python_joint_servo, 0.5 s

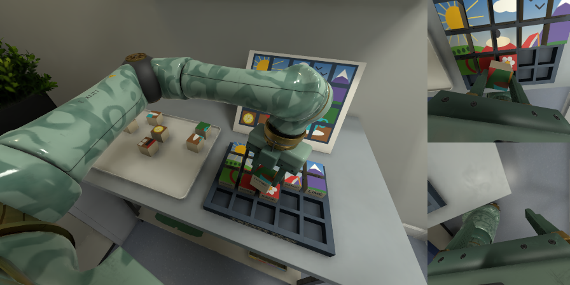R joints 84 77 -69 143 -130 116 -154, 350 -291 79, 0 0 -100, 0 -100 0, 110. L joints 106 21 -86 108 132 -116 115, 451 47 112, -1 1 -100, -17 -99 -1, 45. Torso joints 214. Base. Head 30 45. Camera 193 41 449, 61 35 -71, 50 -87 0
right.servo_j([1.463, 1.339, -1.210, 2.490, -2.277, 2.021, -2.680])
right.gripper.move(0.110)
left.servo_j([1.842, 0.375, -1.509, 1.884, 2.301, -2.020, 2.012])
left.gripper.move(0.045)
torso.move(0.214)
base.move(0.000, 0.000, 0.000)
head.move(0.525, 0.785)

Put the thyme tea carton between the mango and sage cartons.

right.servo_j([1.459, 1.338, -1.212, 2.488, -2.277, 2.015, -2.679])
left.servo_j([1.857, 0.122, -1.566, 1.600, 2.238, -1.918, 2.262])
left.gripper.move(0.040)
torso.move(0.215)
